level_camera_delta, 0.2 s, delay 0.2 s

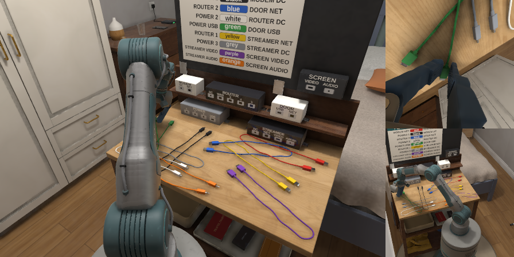R -209 608 982, -29 96 1, -94 -28 -17, 15. Base. Camera 645, -3 56 83, 100 5 0

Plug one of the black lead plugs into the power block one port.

R498524500501498500515 B500500500
